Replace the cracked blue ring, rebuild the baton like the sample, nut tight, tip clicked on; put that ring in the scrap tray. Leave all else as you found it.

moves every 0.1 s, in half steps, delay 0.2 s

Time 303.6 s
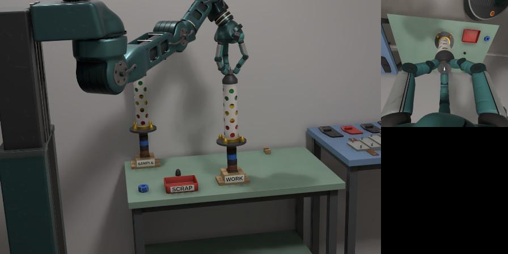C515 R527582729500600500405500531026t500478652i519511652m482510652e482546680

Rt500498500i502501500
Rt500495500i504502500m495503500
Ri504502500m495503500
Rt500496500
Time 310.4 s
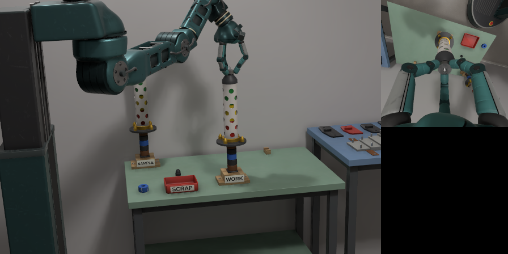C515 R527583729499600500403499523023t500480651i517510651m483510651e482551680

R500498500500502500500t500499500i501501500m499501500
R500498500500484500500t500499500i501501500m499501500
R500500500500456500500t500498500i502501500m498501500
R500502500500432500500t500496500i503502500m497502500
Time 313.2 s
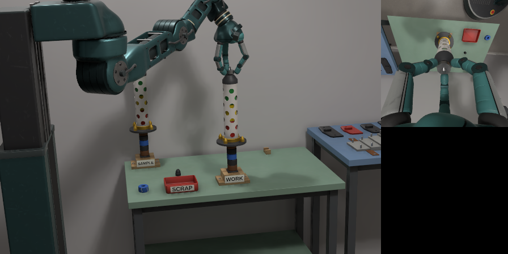C515 R527582729500600500405500532038t500472652i523513652m476514652e482546680

R500500500500494500500t500499500
R500500500500480500500
R500500500500454500500
R502500499500430500500
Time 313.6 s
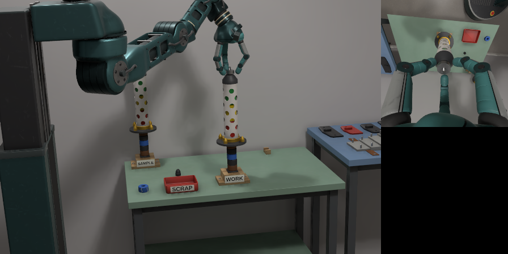C515 R527582729500600500403500525041t500472652i525514652m475515652e482550680

R502500499500416500500
R502500499500410500500t500502500i498499500m502499500
R499500498500410500500t500504500i496498500m504498500
R501500497500420500500
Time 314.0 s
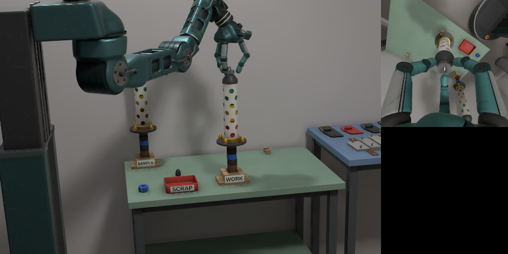C515 R527582729500600500405500470040t500472652i524514652m475514652e485565679

R500500500500448500500t500504500i496498500m504498500
R500500500500476500500t500504500i497498500m504498500
R500500500501496502500t500501500i498499499m502499499
R500500500501514502500t500506498i491495496m509495496
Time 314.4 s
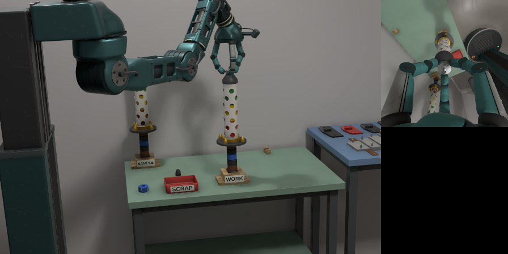C515 R527582729500600500424500435030t500477652i520512652m480512652e488569677

R500498500500544500500t500502500i497498499m503498499
R498498501500572500500t500506498i492495497m508496497
R498498501500588500500t500511496i487492494m513493494
R500500500500590500500t500512495i486492493m514492493
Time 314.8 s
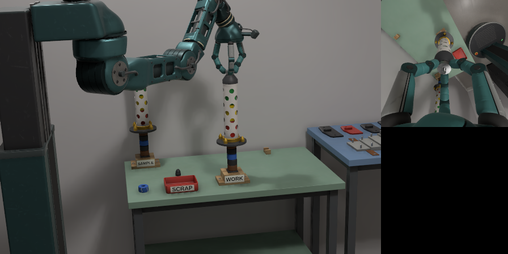C515 R527582729499600500409499458025t500478652i518510652m482510651e486567678

R500498500499580498500t500512494i485492492m514492492
R500498500499570498500
R500498500499556498500t500507497i492495496m508495496
R501498497500534500500t500501500i499500500m501500500
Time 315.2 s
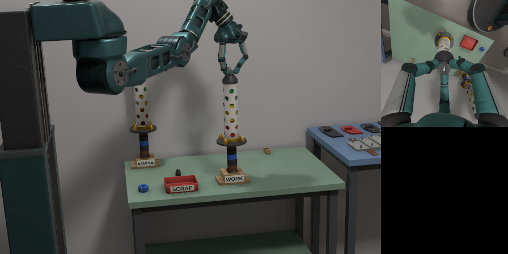C515 R527583730500600500401500515023t500479652i517510651m483510651e482555680

R499498498500514500500t500499500i501500500m499501500
R501498497500500500500t500499500i501501500m499501500
R500500500500478500500t500498500i502501500m499501500
R501502502500450500500t500498500i502501500m498501500
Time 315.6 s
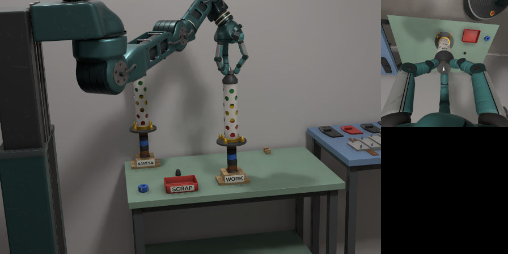C515 R527582729500600500404500528028t500477652i518511652m481511652e482547680

R500502500500428500500t500495500i505503500m495503500
R501500497500416500500
R501500497500410500500t500504500i498499501m502499501
R499500498500410500500t500504499i496497499m504498499
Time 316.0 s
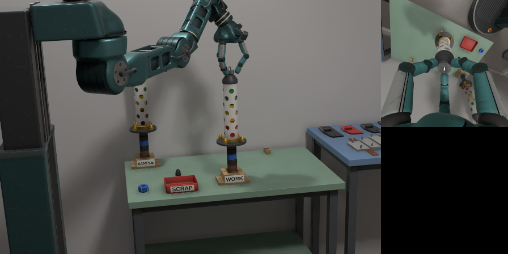C515 R527582729500600500401500485036t500473652i522513652m478513652e484563680

R500500500500422500500t500500501i500500501m499500500
R500500500501450502500t500502500i498499500m502499500
R502500499501478502500t500505498i494496497m506497498
R500500500500498500500t500501500i499500500m499501501
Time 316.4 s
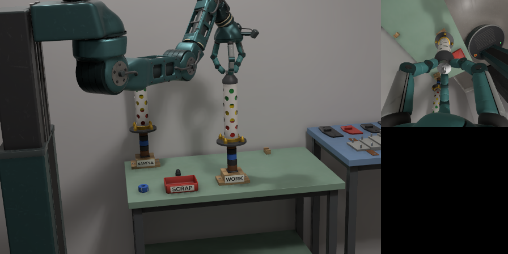C515 R527582729500600500424500435030t500477652i520511652m480512652e487569677

R500500500500516500500m499501501
R498498501500548500500t500506498i493496497m507496497
R498500501500574500500t500513495i484491492m516491492
R498500501500588500500t500516493i480488489m520489489
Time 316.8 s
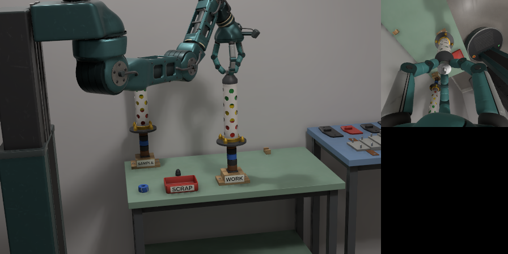C515 R527582729500600500412500453025t500479652i518510651m482510651e487568678

R500498500500588500500t500516493
R500498500500580500500
R500498500500570500500t500512494i486492492m513492493
R500498500499554498500t500506498i493496497m507496497
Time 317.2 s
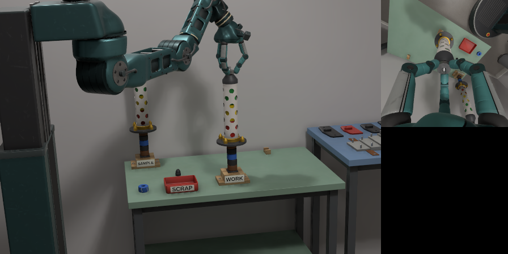C515 R527583729499600500401499511023t500479652i516510651m483510651e483558680

R499498498499532498500t500501500i499500500m501500500
R499498498t500499500i501500500m499500500
R502500499500498500500t500499499i501501499m499501499
R500500500501476502500t500498499i501501499m499501499
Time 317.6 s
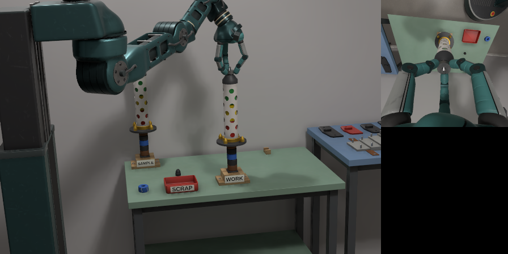C515 R527582729500600500405500530027t500477652i518510652m482511652e481547680

R500500500501448502500t500498500i502501500m498501500
R500500500500426500500t500495501i505503501m495503501
R502500499500414500500i505503501
R501500497500410500500t500504500i498499501m502499501
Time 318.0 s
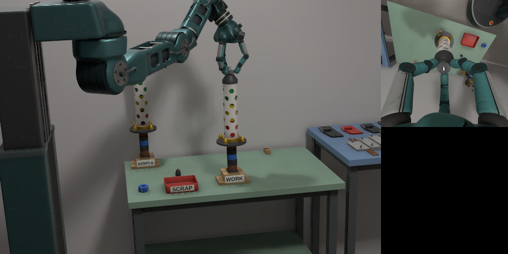C515 R527582730500600500400500499032t500475652i521512651m480512651e483559680

R501500497500410500500t500505500i497498501m502499501
R502500499500424500500t500505500m503498500
R500500500500452500500t500502499i497498499m502499499
Rt500507497i491495496m509495496
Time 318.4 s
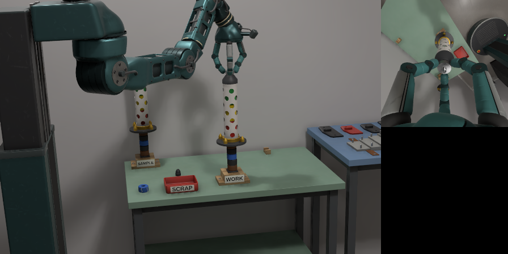C515 R527582729500600500419500441029t500478652i520512653m480512652e487568677

R498500501500500500500t500513495i484491492m516491493
R498500501500520500500t500510496i488493494m512493495
R499500498500550500500t500510496i486492493m513492494
R499500498500576500500i487493494
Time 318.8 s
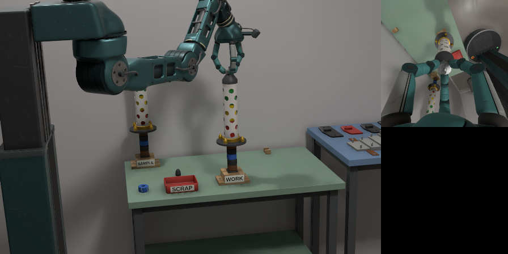C515 R528582729500600500421500438024t500480651i517510652m482510651e487569677

R498500501500590500500
R498500501500588500500i487492493m514492493
R500498500500578500500t500511495i485492492m515491492
R500498500500568500500i487492493m514492493
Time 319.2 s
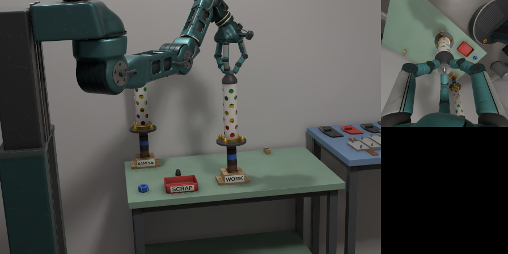C515 R527582729499600500400499492024t500480651i517510652m482510651e483561680

R500500500499552498500t500505498i493496497m507496497
R500498500499532498500t500499500i500500501m500500501
R499498498500510500500i501501500m499500500
R500500500500496500500t500499500m499501500
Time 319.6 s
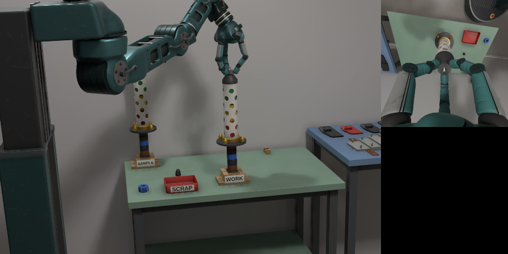C515 R527582729500600500405500531026t500479652i518511653m481511652e482547680

R501502502500474500500t500499499i502501499m498501499
R501502502500446500500t500497500i503502500m497502500
R499502498500424500500t500494500i505503500m496503500
R499500498500412500500t500494501
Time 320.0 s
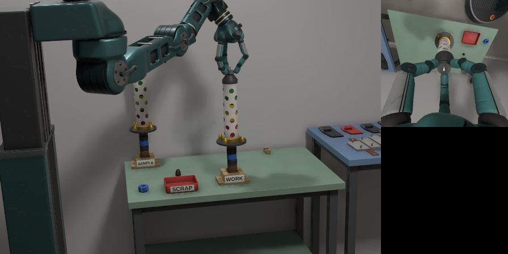C515 R527582730500600500401500512030t500477652i520512652m480512652e482556680

R501500497500410500500t500503501i497498501m503498501
R502500499500412500500t500504501i497498501m503498501
R502500499500426500500t500505500i496498500m504498500
R500500500501454502500t500503499i496498499m504498499
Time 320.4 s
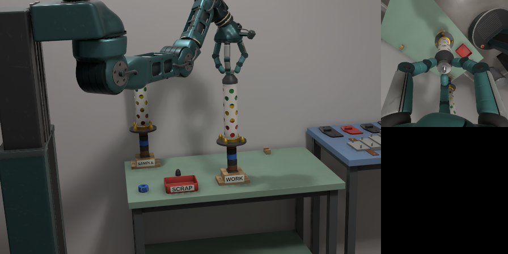C515 R527582729500600500417500445031t500476653i520512653m480512653e486568678

Rt500509496i489494495m511494495
R500498500500502500500t500514494i482490491m517490491
R499498498500524500500t500511495i486492493m513492493
R497498499500554500500
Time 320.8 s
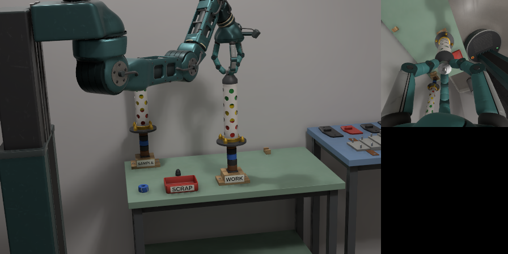C515 R528583729500600500423500436024t500479652i517510652m483510652e488569677

R498498501500578500500
R500498500500590500500t500511495i485492492m514492492
R499498498500588500500t500513494i484491491m516491491
R500498500499578498500
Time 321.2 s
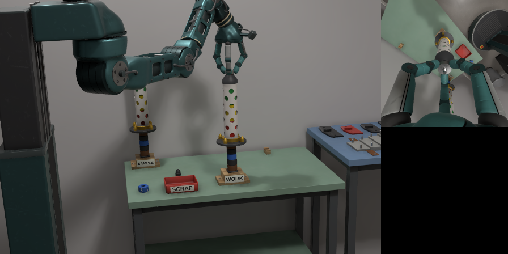C515 R527583729499600500402499478024t500480651i517510652m483510652e484564679

R498498501499568498500t500511495i486492492m515491492
R500498500500550500500t500505498i494496497m507496497
R499498498500528500500t500499500i501500500m501500500
R499498498500512500500t500499500i501501500m499500500
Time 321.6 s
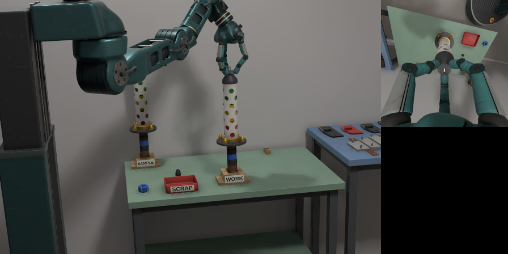C515 R527583729499600500404499528024t500479651i517510651m482511652e482549680

Rt500499500i502501500
Rt500498500i502501500m498501500
Rt500496500i503502500m497502500
Rt500494500i505503500m495503500
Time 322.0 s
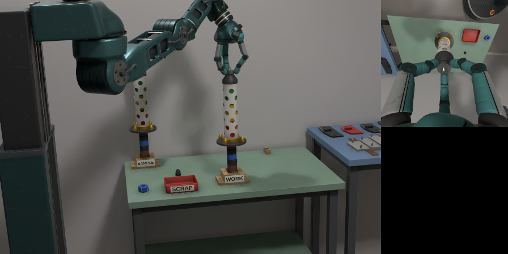C515 R527582729499600500405500531028t500477652i519511652m481511652e481546680

Rt500496500
hold
Ri502501501
R502500499500494500500
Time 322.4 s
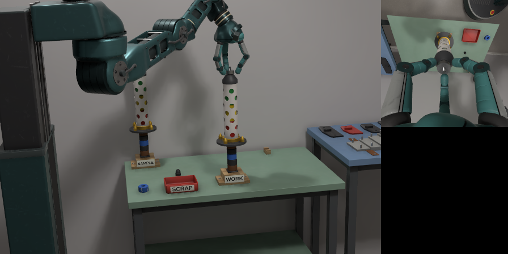C515 R527582729499600500405500531039t500472652i524514652m476514652e481546680

R500500500500482500500t500499501
R500500500500458500500m499500500
R500500500500434500500
R502500499500416500500
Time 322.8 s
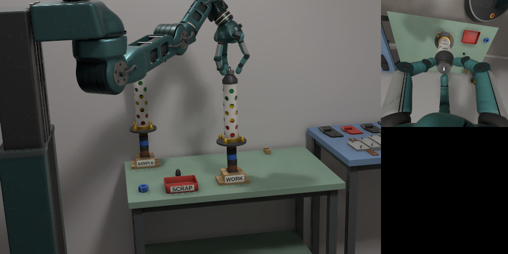C515 R527582729500600500401500517041t500471653i525514653m476514652e482554680

R502500499500410500500t500504500i497498500m502499501
R499500498500410500500t500506500i495497500m504498501
R499500498500418500500t500506500m504498500
R502500499500444500500t500502500i498499500
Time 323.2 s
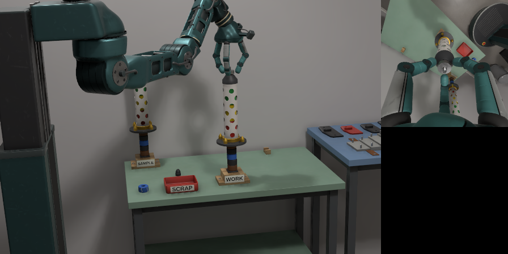C515 R527582729500600500410500456036t500474653i523513653m477513653e485567678

R502500499500472500500t500506498i493496497m507496497
R500498500501494502500t500512495i486492493m514492493
R497498499501512502500t500517492i480489489m520488489
R497498499500542500500t500516492i481489489m519489489
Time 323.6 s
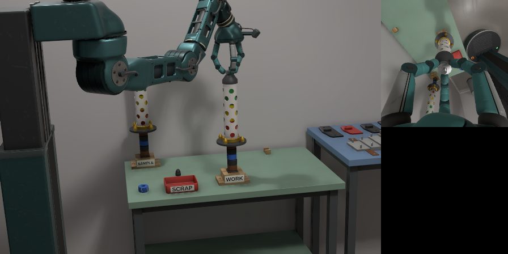C515 R528583729500600499425499434025t500479652i518510651m482510651e488569677

R498498501500570500500
R498498501500588500500t500514493m519489489
R500498500499592498500i483490490m520488489
R500498500499584498500
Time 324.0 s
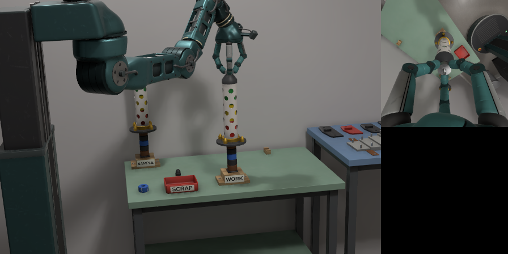C515 R527583729499600500404499471023t500481651i516509651m482510651e485565679

R499498498499572498500
R499498498499558498500t500510496i490494495m512493494
R501498497500538500500t500504499i498499500m499500500
R501498497500520500500t500502499i501500500m497502501
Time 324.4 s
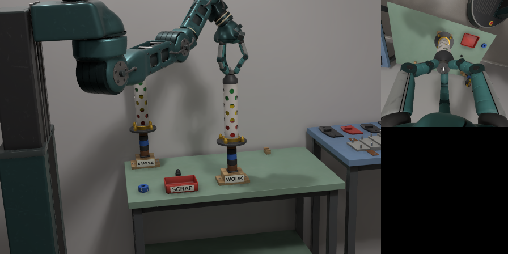C515 R527582730500600500403500526024t500478652i517510651m484509651e482551680

R501500497t500501499i500500499m497502500
R500500500500504500500t500499499i500500499m497502500
Rt500499499i501500499m497502500
Rt500495500i505503500m496503500
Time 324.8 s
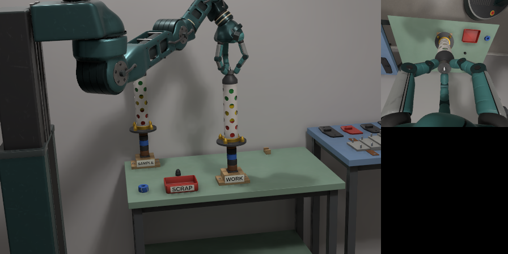C515 R528582729500600500405500531028t500478652i518511651m480511651e481545680

Rt500494501i506503501m497502501
R500500500500494500500
R500500500500478500500m498501501
R500502500500458500500
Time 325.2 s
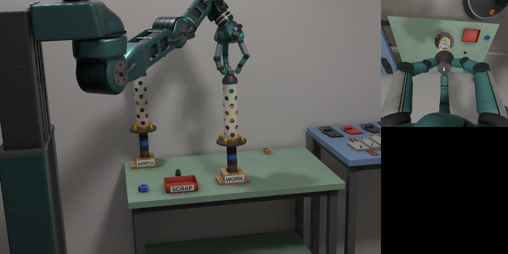C515 R527582729500600500405500531039t500472652i523514652m476514652e481546680

R500502500500436500500
R499500498500422500500t500504500i497499501m504498500
R501500497500418500500t500509500i493496501m509495500
R501498497500422500500t500502499i497498499m504498498
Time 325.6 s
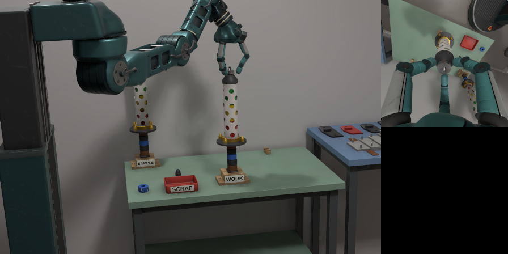C515 R527582729500600500401500489039t500472652i524514652m476514653e483562680

R500498500500438500500t500513495i483490492m517490492
R500500500500458500500t500525487i470483479m530483479
R500500500501480502500t500531482i464479471m537479471
Rt500530481i463479469m536479470
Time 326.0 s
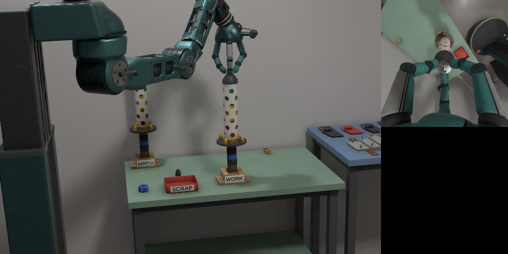C515 R527582729500600499415500447023t500480651i517510651m484509650e486568678

Rt500531480i461478467m537479468
R500498500500502500500t500530481
R500498500500506500500
R499498498500510500500
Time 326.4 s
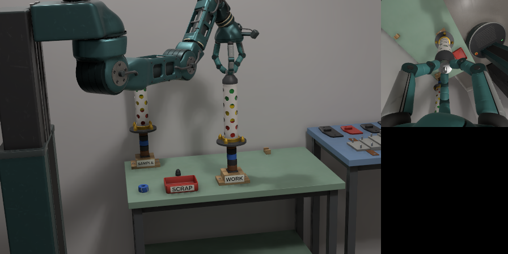C515 R527582729500600500416499445021t500481650i517510651m485509650e487568678

R499498498500518500500
R500498500500526500500
R500498500502534499500
R499498498502538499500
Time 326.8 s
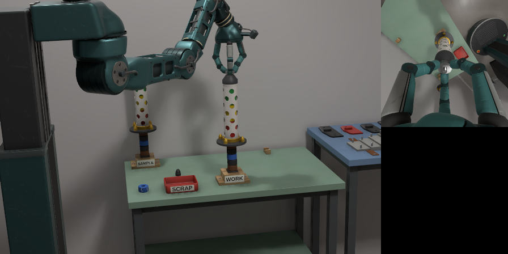C515 R528582729500600500410499456021t500481650i518510651m485509650e486567678

R499498498500540500500i461478467m536480469
R499498498500536500500
R499498498500530500500m536481469
R499498498500522500500m537481469
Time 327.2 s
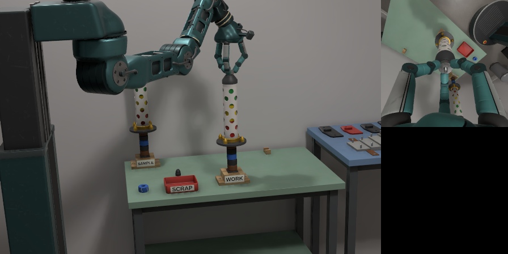C515 R528582730500600500402500480021t500482650i518511651m485509650e484563679

Rm537481469
R499498498500506500500m537481469
Rm537481469
Rm537481469
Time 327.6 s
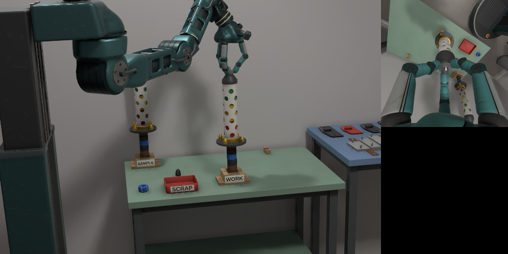C515 R528582729499600500401499489021t500482650i519511651m485508650e484562680

Ri460478466m537482469
Ri460478466m537482469
Ri460478466m537482469
R498498497i460478466m537482469
Ri460478466m537482469
Rt501528482i460478466m538483469
Rt501528482i460478466m538483469
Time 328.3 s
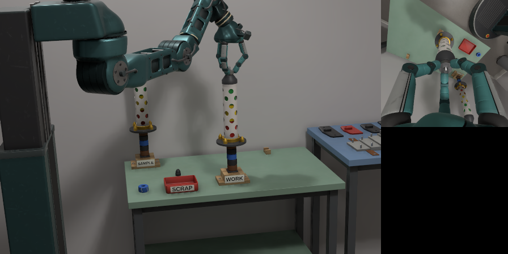C515 R527582729499600500401499489021t500482650i519511651m485509650e484562680

Rt501525485i464480472m533484475
Rt500511495i483491492m516493492
Rt500499500i500500501m500500501
R499498498t500499500m499500500
Rt500499499i501500499m499501499
Rt500499499i501500499m499501499
Rt500496500i503502499m497502500
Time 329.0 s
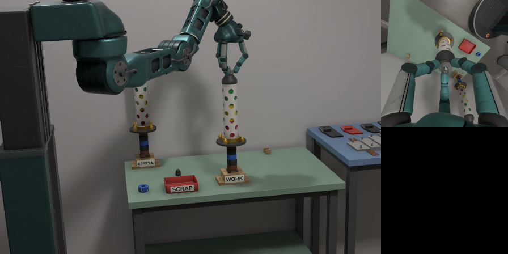C515 R527582729499600500401499490026t500479651i521512652m483510651e484562680

Rt500490501i508504500m490506501
Rt500488502i506504501
Rt500492502
Rt500498501m497502501
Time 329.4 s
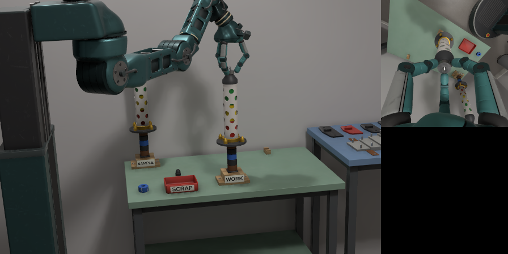C515 R527582729499600500400499490040t500472651i525515652m477513651e483562680

hold
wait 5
R501500502
hold
R500500500
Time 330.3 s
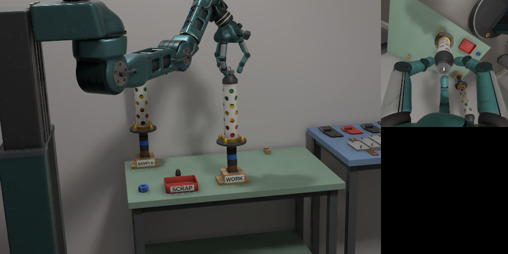C515 R527582729500600500400500490048t500468652i528516652m472516652e483561680

hold
Rt500502500i499499500m501499500
R500482500t500505500i496498500m504498500
R498460501t500505500
R487454510500498500500t500505500i496497500m504498500
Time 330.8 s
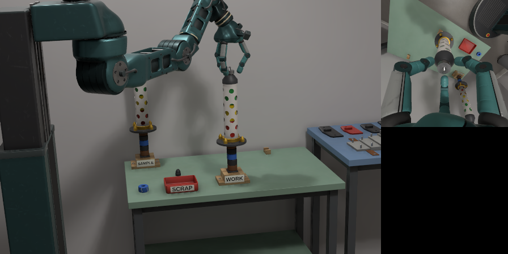C515 R527582729499600500400499490046t500469652i527516652m473516652e483560680

R471466518500496500500t500502499i497498499m503498499
R447488536500492500500t500511496i486492494m514492494
R429508553500488500500t500501500i499499500m501500500
R417532560500486500500t500508497i490494496m509495496
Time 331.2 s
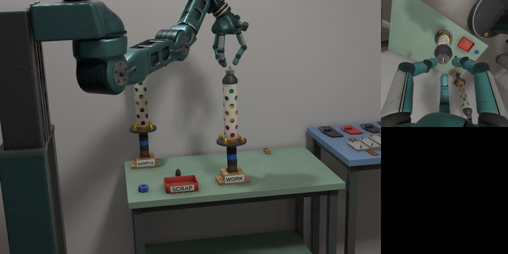C515 R524574732499600500401499488035t500475652i522513652m478513652e480552681

R417550553502486499500t500495502i506503503m495503503
R427574541500484500500
R440590529500484500500
R452602517500486500500
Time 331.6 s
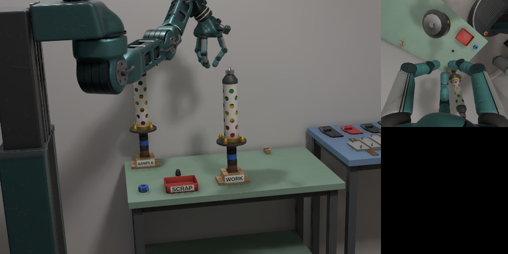C515 R507582743500600500402500478025t500478651i517510651m482510651e469559686

R461608508500486500500
R465610503500486500500
R467610502501486502500
R469610501501488502500
